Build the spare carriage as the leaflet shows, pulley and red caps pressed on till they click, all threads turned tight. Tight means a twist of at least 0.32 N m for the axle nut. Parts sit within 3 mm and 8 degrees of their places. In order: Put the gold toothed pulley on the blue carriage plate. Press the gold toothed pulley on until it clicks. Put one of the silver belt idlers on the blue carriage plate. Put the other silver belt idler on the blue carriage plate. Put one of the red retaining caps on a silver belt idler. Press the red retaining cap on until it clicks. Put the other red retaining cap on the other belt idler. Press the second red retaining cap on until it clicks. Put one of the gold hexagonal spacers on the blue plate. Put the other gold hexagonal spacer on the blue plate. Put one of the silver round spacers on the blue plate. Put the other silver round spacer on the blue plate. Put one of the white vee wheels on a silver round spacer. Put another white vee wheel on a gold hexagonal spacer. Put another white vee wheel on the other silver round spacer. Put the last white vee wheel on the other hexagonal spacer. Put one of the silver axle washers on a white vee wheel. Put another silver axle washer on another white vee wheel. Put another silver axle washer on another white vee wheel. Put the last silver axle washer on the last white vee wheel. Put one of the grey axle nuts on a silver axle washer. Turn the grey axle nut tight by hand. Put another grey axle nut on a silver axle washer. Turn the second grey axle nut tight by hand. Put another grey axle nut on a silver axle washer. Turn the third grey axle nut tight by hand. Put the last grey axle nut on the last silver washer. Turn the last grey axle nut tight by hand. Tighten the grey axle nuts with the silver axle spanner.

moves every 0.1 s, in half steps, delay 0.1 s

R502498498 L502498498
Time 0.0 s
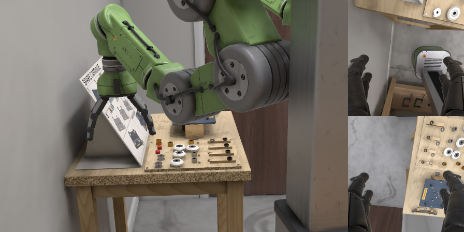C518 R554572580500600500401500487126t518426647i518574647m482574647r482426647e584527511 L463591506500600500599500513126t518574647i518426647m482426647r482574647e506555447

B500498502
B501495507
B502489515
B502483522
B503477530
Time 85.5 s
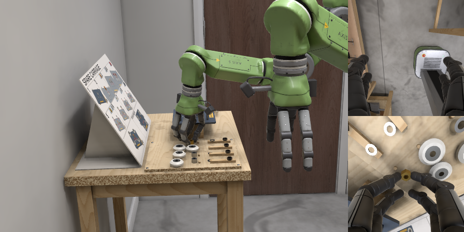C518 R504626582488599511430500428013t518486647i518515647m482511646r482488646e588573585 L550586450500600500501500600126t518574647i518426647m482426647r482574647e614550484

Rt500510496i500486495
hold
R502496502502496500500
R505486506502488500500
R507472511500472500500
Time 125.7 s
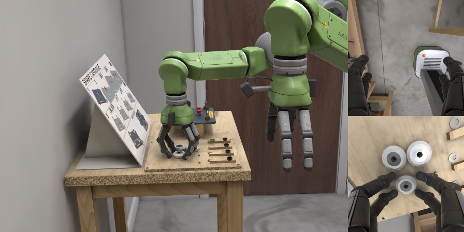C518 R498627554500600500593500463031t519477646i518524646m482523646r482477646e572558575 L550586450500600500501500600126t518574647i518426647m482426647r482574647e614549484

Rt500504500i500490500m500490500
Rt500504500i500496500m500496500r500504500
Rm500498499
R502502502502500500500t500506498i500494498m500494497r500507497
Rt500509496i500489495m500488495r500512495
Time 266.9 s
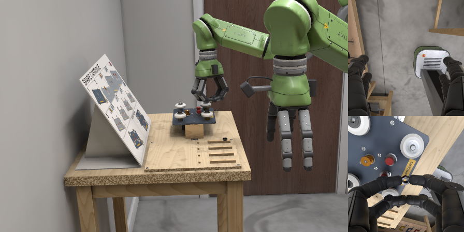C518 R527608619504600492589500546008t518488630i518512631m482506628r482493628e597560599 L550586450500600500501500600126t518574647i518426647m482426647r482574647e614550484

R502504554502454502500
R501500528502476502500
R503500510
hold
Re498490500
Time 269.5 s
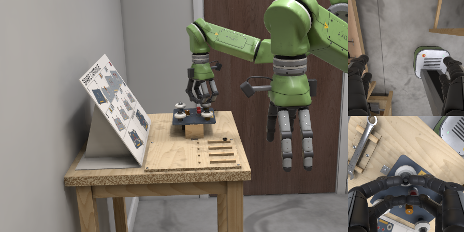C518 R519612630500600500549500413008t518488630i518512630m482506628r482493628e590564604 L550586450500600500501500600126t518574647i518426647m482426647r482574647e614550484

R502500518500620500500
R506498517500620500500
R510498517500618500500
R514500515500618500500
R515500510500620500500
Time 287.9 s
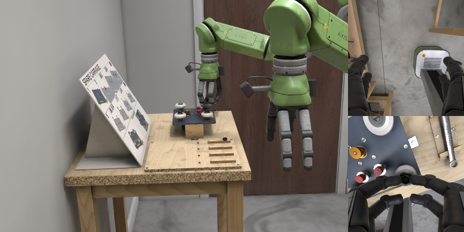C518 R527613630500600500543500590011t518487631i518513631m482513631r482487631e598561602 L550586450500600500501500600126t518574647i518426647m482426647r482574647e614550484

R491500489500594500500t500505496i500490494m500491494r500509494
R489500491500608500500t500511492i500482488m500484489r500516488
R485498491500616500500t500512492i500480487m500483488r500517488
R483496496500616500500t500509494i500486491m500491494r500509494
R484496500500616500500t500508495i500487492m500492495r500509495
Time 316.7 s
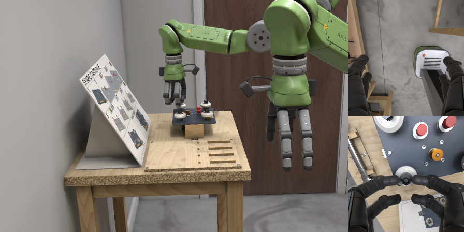C518 R497613633500600500484500401018t519483631i518517631m482516630r482484631e570552609 L550586450500600500501500600126t518574647i518426647m482426647r482574647e614551484

R506498483500388500500
R508500483500386502500
R510498485500388502500
R515498486500388500500
R517498490500386500500
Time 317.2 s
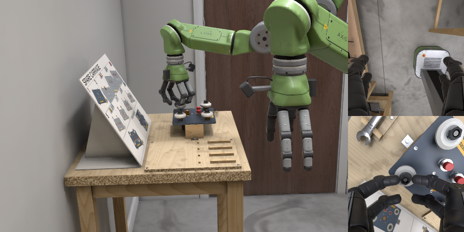C518 R498612629500600500576500435018t519483631i518517631m482517630r482484631e572553607 L550586450500600500501500600126t518574647i518426647m482426647r482574647e614551484

R519500494500386500500
R520498498500388500500
R518498500500388500500
R519498504500386500500
R519500508500386500500
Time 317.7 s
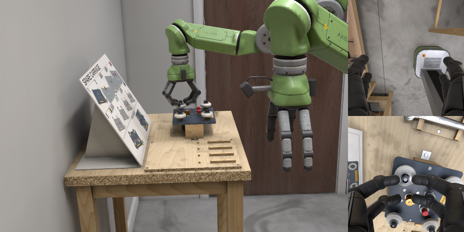C518 R502612628500600500597500522018t519483631i518517631m482517630r482484631e576553606 L550586450500600500501500600126t518574647i518426647m482426647r482574647e614551484

R515498510500388500500
R513498513500388500500
R510498515500394500500
R507500509500432500500
hold
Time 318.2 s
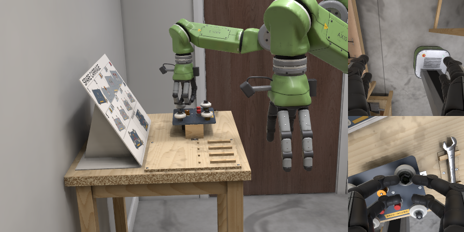C518 R505612632500600500526500597018t519483631i518517631m482517630r482484631e579551607 L550586450500600500501500600126t518574647i518426647m482426647r482574647e614551484

R502498500500496500500
hold
hold
R502498498500504500500t500503500i500497499m500498500r500503500
R502498498500510500500t500505500i500494499m500495500r500505500
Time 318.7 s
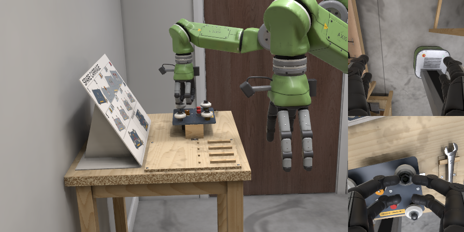C518 R505612632500600500521500598018t519483631i518517631m482517630r482484631e579551607 L550586450500600500501500600126t518574647i518426647m482426647r482574647e614551484

R499498494500538500500t500505500i500495500r500505500
R497500490500570500500t500501500i500495500m500495500r500505500
R495498486500594500500t500502498i500496498m500497498r500504498
R491500487500608500500t500508494i500487492m500489493r500511492
R487500489500614500500t500513491i500480486m500483488r500518487
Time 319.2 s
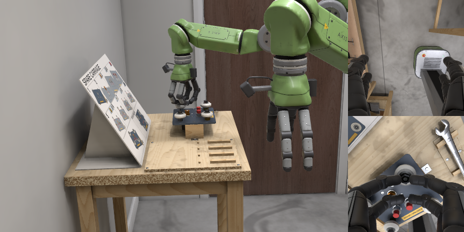C518 R504612629500600500569500572010t519487631i518512631m482510629r482491630e578552606 L550586450500600500501500600126t518574647i518426647m482426647r482574647e614551484

R485498493500616500500
R486496497500616500500t499513493i500481488m500486492r500514492
R484496500500616500500t499512494i500483490m500488494r500511494
R484496504500616500500t500511494i500484491m500489495r500510495
R487496507500616500500t500510495i500485492m500491495r500509495
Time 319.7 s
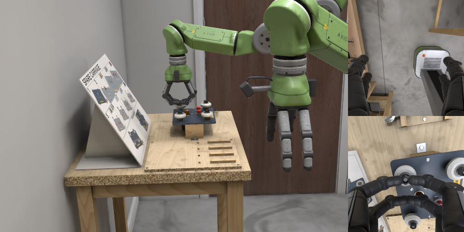C518 R500613628500600499597500475007t518488630i518511630m482506627r482495627e574553606 L550586450500600500501500600126t518574647i518426647m482426647r482574647e614551484

R489498511502616500500t500508495i500487493m500493496r500507496
R491498513502616500500t500507496i500489494m500495497r500505497
R493498515500616500500t500506497i500490495m500496498r500504498
R498498518500616500500t500505497i500491495m500497498r500503499
R502498518500616500500i500492496m500498499r500502499
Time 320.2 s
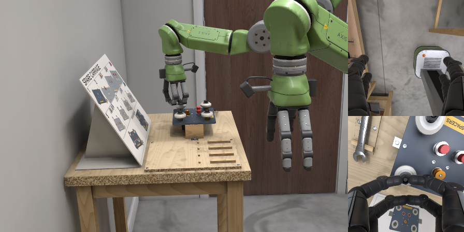C518 R496613631500600500526499403008t518488631i518512630m482506628r482495627e570552608 L550586450500600500501500600126t518574647i518426647m482426647r482574647e614551484

R506498517500616500500
R510498517500616500500t500505498
R514498515502616500500r500502499
R515498512502616500500
R517498510500614500500
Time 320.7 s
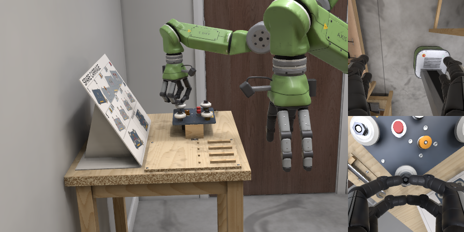C518 R498612636500600500428500431008t518488631i518512631m482507628r482494628e570553610 L550586450500600500501500600126t518574647i518426647m482426647r482574647e614551484

R521498506500614500500m500498499
R522498502500616500500t500504497i499492495r500502499
R520498498500616500500i499492495
R519498494500616500500r500501500
R519498492500616500500i499492496r500502499
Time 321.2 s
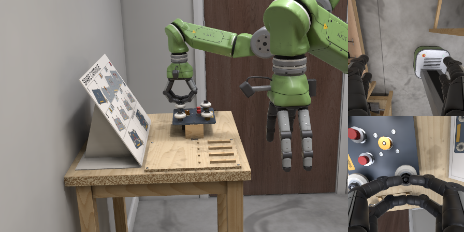C518 R502612637500600500402500518009t518488631i518512631m482507628r482494628e574557610 L550586450500600500501500600126t518574647i518426647m482426647r482574647e614551484

R517498488500608500500t501505497i499491495
R511498491500568500500i499491495m500497498r500503498
R506498495500526500500i499490495
Ri499490495
Ri499490494r500503498
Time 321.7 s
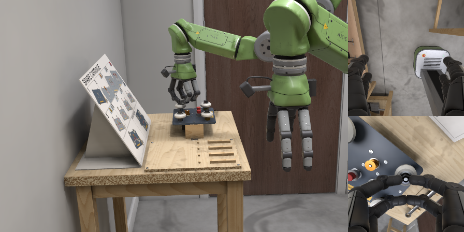C518 R505613636500600500439500579008t519488630i518512630m482507628r482494628e576560609 L550586450500600500501500600126t518574647i518426647m482426647r482574647e614551484

R502496500500498500500t500504498i499492496r500503499
R502496500500494500500t500501500i500497499m500499500r500501500
R500498500500484500500t500499500i500501500m500501500r500499500
R496498504500446502500t500499500i500501500r500499500
R491498509500404502500t500498500i500502500m500502500r500498500
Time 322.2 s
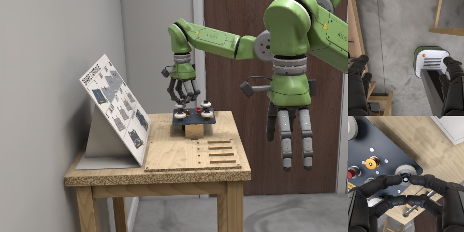C518 R504612636501600500432501573011t519487631i518513631m482508628r482493628e576560609 L550586450500600500501500600126t518574647i518426647m482426647r482574647e614551484

R487498509500384500500t500497500i500502500m500503500r500497500
R484498504500380500500t500495500i500504499m500504500r500496500
R482498500500378500500t500497499
R484498498500378502500t500499499i500501499m500504500r500495500
R485496493500380502500m500504502r500495502
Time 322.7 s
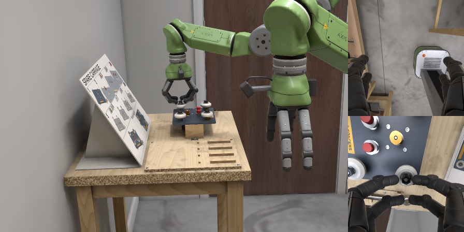C518 R500613637501600500403501476020t519482630i518518630m482512628r482489628e572556610 L550586450500600500501500600126t518574647i518426647m482426647r482574647e614551484

R489498489500380500500t499501500i500499500m500504502r500495502
R490498485500380500500
R492498483500380500500m500502501r500498501
R496498482500380502500
R500498482500380502500
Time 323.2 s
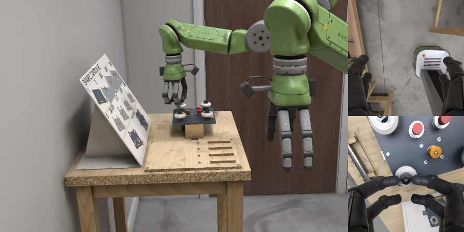C518 R496612634500600500477500403018t518483630i518517630m482516630r482484630e570553610 L550586450500600500501500600126t518574647i518426647m482426647r482574647e614551484

R506498481500380500500
R508498483500380500500
R512498485500380500500
R515498486500380500500
R517498488500378500500
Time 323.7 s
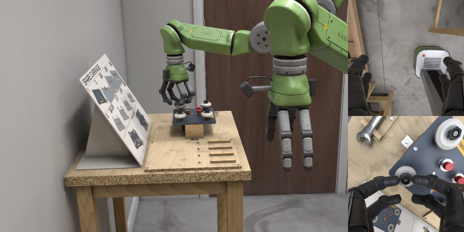C518 R498612630500600500569500427018t518483630i518517630m482516630r482484630e572553607 L550586450500600500501500600126t518574647i518426647m482426647r482574647e614551484

R519500492500378500500
R522498496500380500500
R522498502500380500500
R519498506500380500500
R517500510500380500500
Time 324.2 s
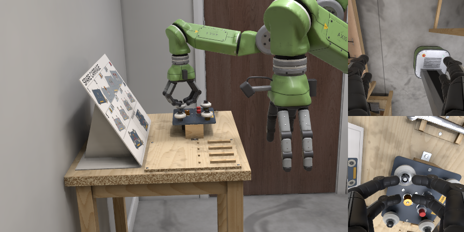C518 R503612629500600500592500539018t518483630i518517630m482517630r482484630e576554606 L550586450500600500501500600126t518574647i518426647m482426647r482574647e614551484

R515500512500378500500
R512498515500388500500
R507498509500428500500
R504498504500474498500
hold
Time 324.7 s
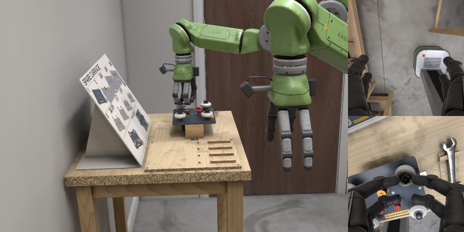C518 R505612631500600500530500595018t518483630i518517630m482517630r482484630e579552607 L550586450500600500501500600126t518574647i518426647m482426647r482574647e614551484

R502498500500500500500
hold
Rt500503500i500498500m500498500r500502500
R502498498500502500500t500505500i500496500m500495500r500505500
R502498498500510500500i500495500
R499498494500538500500t500504500i500495500m500495500r500505500
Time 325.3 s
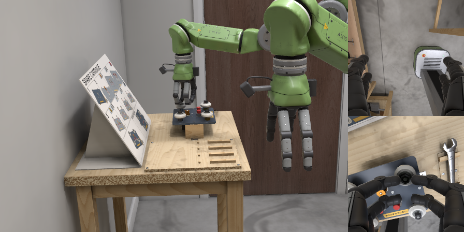C518 R505612631500600500530500595014t518486630i518515630m482515630r482485630e578552607 L550586450500600500501500600126t518574647i518426647m482426647r482574647e614551484

R497498490500570500500t500499500i500499500m500499500r500501500
R493498489500594500500t500504496i500492495m500492495r500508495
R491500489500606500500t500510493i500483489m500485490r500515490
R487500491500612500500t500514491i500480486m500482487r500518487
R485498493500614500500t500512493i500482489m500487492r500513492
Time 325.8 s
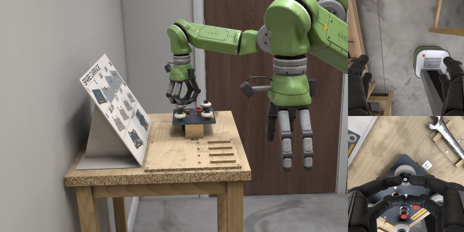C518 R504612629501600500582500558008t518487629i518512629m482506627r482494627e577553606 L550586450500600500501500600126t518574647i518426647m482426647r482574647e614551484

R484498498500614500500t501513493m500486492r500514492
R484498502502614500500t501512494i500483490m500487493r500513493
R486498505502614500500t500510494m500488493r500511493
R487498509500614502500t500509495i500485492m500490494r500510494
R491498513500614502500t500508496i500487493m500492495r500508495
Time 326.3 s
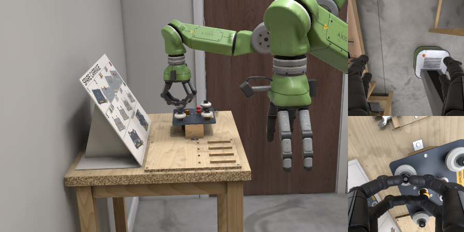C518 R499612628501600500591499459008t519489630i518512630m482506628r482494628e572553606 L550586450500600500501500600126t518574647i518426647m482426647r482574647e614551484

R493498515500614500500t500507496i500488494m500494496r500506496
R496498517500614500500t500506496i500490494m500495497r500505497
R500500518500614500500t500505497i500491495m500496498r500504498
R504498518502614500500
R508498517502614500500m500497498r500503498
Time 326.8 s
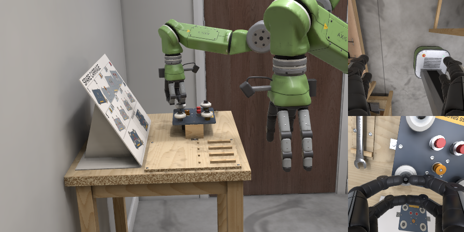C518 R496612632500600499511499401008t519488630i518512630m482506628r482494628e570552609 L550586450500600500501500600126t518574647i518426647m482426647r482574647e614551484

R510500515500614500500
R514500515500612500500t500504498i500492496
R515498512500612500500
R519498508500614500500
R521500506500614500500
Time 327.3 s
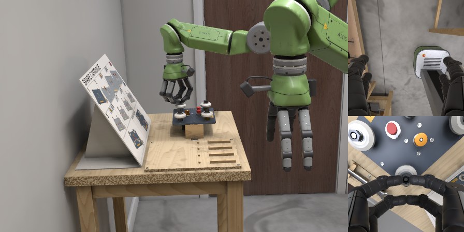C518 R498612636500600500420500440008t519488630i518512630m482506628r482494628e571554610 L550586450500600500501500600126t518574647i518426647m482426647r482574647e614551484

R520500502502614500500
R520498498502614500500
R519498494500614500500
R519498492500614500500
R515500488500606500500
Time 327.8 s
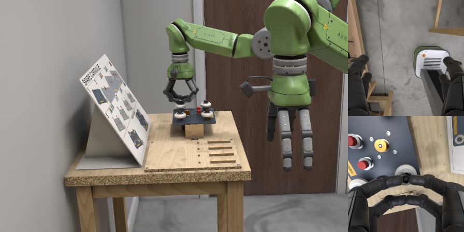C518 R503612637500600500408500539008t519488630i518512631m482506628r482494628e575558610 L550586450500600500501500600126t518574647i518426647m482426647r482574647e614551484

R509500491500566500500
R506498495500524500500
hold
hold
R502498500500496500500t500503498i501493496m500498499r500502499
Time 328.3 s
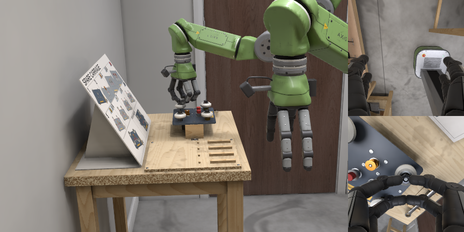C518 R505612636500600500439500579008t519488630i518512630m482506628r482494628e576560609 L550586450500600500501500600126t518574647i518426647m482426647r482574647e614551484

R500498502500484500500t500501500i500498499m500499500r500501500
R496498504500446500500t500499500i500501500m500501500r500499500
R491498509500406500500t500499500m500501500r500499500
R485498508500384500500t500498500i500502500m500502500r500498500
R484498506500380500500t500497500i500502500m500503500r500497500
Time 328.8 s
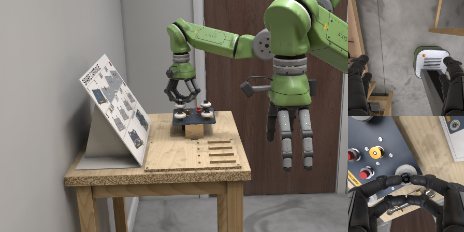C518 R503612637501600500409501542012t519487631i518514631m482508628r482493628e575559610 L550586450500600500501500600126t518574647i518426647m482426647r482574647e614551484

R484500500500380502500t500496500i500504500m500504500r500496500
R484498498500380502500
R485496493500378500500t500499500i500502500m500505501r500495501
R487496489500380500500i500499500r500495502
R490498485500380500500m500504502
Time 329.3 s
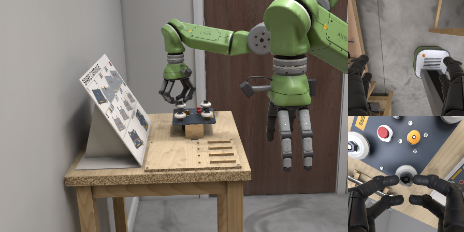C518 R498612636501600500422500438020t519483631i518518631m482513629r482487629e571554610 L550586450500600500501500600126t518574647i518426647m482426647r482574647e614551484

R492498485500380502500r500497501
R496498482498380500500m500502501
R500498480500380500500
R504498481500380500500
R510500483500380500500
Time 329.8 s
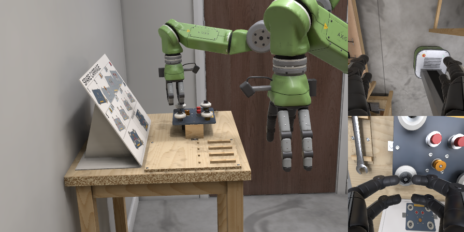C518 R496612632500600500520500402018t519483631i518517631m482516630r482484630e570552609 L550586450500600500501500600126t518574647i518426647m482426647r482574647e614551484

R512498485500380500500
R515498486500380500500
R517498488498382500500
R519500492498380500500
R520498498500380500500
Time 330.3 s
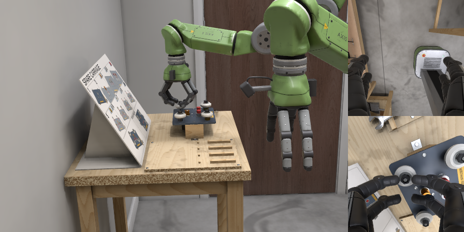C518 R500612628500600500596499472018t519483631i518517631m482516630r482484630e573553606 L550586450500600500501500600126t518574647i518426647m482426647r482574647e614551484

R520498502500380500500
R521498504500380500500
R519498508500380500500
R515500512500380500500
R512500515498388500500
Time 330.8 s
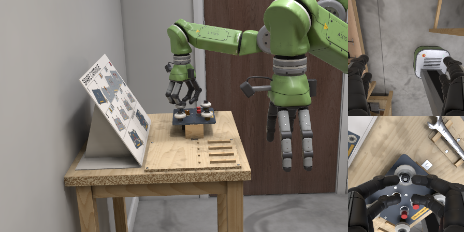C518 R504612629500600500576500565018t519483631i518517631m482516630r482484630e577553606 L550586450500600500501500600126t518574647i518426647m482426647r482574647e614551484

R509500509498428500500
hold
R502498500
hold
Rt500503500i500497500m500497500r500502500
Rt500506500i500495500m500495500r500505500
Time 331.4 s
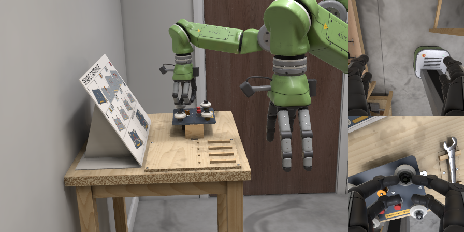C518 R505613631500600499532500595018t519483631i518517631m482516630r482484630e578552607 L550586450500600500501500600126t518574647i518426647m482426647r482574647e614551484

R502498498500508500500i500495499
R499498494500538500500t500501500i500495499m500495500r500505500
R495498490500570500500t500501498i500495497m500496498r500503498
R493498489502594500500t500508495i500486492m500488493r500511493
R489498489502608500500t500514491i500480486m500482487r500517488
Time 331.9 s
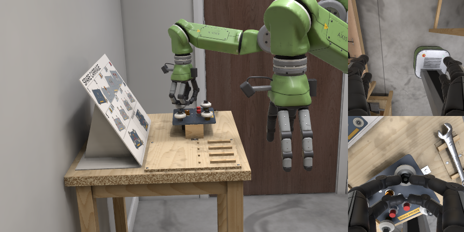C518 R504612630500600500563500578010t519487630i518512631m482509629r482490629e578553606 L550586450500600500501500600126t518574647i518426647m482426647r482574647e614551484

R487498491500612500500m500485489
R485498495500612500500t500514492i500480488m500487493r500513493
R484498500500614500500t499512493i500482489m500489494r500511494
R484498502500614502500t499511494i500483491m500491495r500510496
R486498505500614502500t500509494i500485491m500493495r500508496
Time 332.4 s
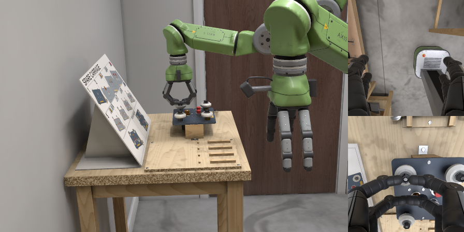C518 R500612628501600500599499487008t518488630i518512631m482505627r482494627e574554606 L550586450500600500501500600126t518574647i518426647m482426647r482574647e614551484

R489498509500614500500t500508496i500487493m500494497r500506498
R489498513500614500500t500506496i500489494m500496498r500504498
R493498515500612500500t500505497i500490495m500497499r500502499
R496498517500612500500i500491496m500498499r500501500
R500500518500614500500t500504498i500492496m500499499r500501500
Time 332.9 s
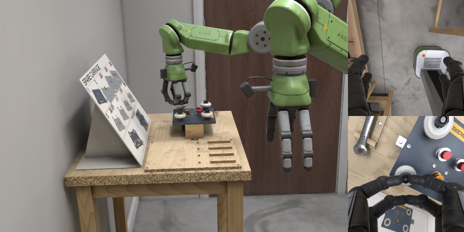C518 R497612631500600500539500408008t518488631i518512631m482506628r482494628e571553608 L550586450500600500501500600126t518574647i518426647m482426647r482574647e614551484

R504500518500614500500r500501500
R506498517500612500500i500493496m500499499
R510498515500612500500r500501499
R514498515500614500500
R515500512500614500500
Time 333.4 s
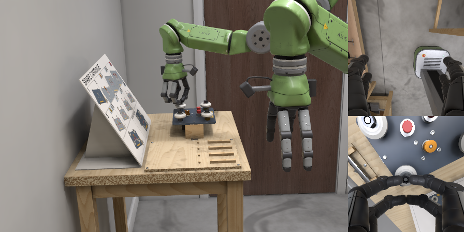C518 R497612635500600500441500419009t518488631i518512631m482506628r482493628e570553610 L550586450500600500501500600126t518574647i518426647m482426647r482574647e614551484

R517500508500614500500
R519498506500612500500
R520498502500606500500i500492496
R514498501500568500500m500498499r500502499
hold
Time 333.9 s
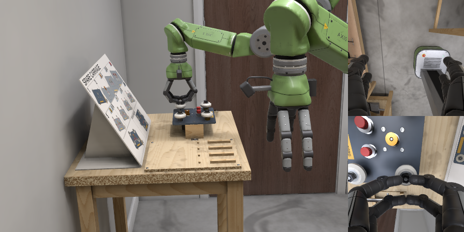C518 R501612637500600500400500504009t518488631i518513631m482506628r482493628e573557610 L550586450500600500501500600126t518574647i518426647m482426647r482574647e614551484

Ri500491495
hold
Rt500503498i500493496
R502500500500502500500t500501500i500497499m500499500r500501500
Rt500499500i500501500m500501500r500499500
R502498500500502500500t500499500m500502500r500498500
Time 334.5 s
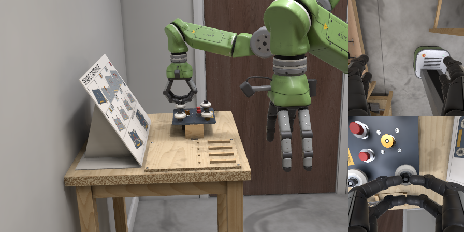C518 R501612637500600499400500509010t518487631i518513631m482507629r482493628e573557610 L550586450500600500501500600126t518574647i518426647m482426647r482574647e614551484

R504496500500500500500t500498500i500502500m500502500r500498500
R504488504500492500500t500498500i500502500m500503500r500497500
R507480509500480500500t500495499i500505499m500507500r500494500
R516476520500458500500t500497499m500507501r500493501
R523480530500438500500i500501500m500506502r500494502
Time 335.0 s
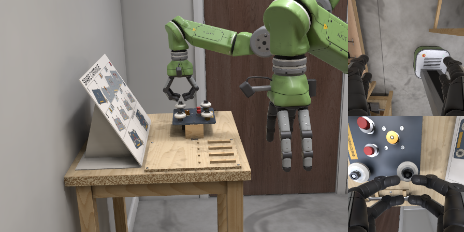C518 R502610639500600499400500499019t518483631i518517631m482512629r482488628e573557611 L550586450500600500501500600126t518574647i518426647m482426647r482574647e614551484

R528500537500424500500i500499500m500504502
R528520541500416500500
R531536543500412500500
R531542543500412500500
R530548541500412500500r500499500
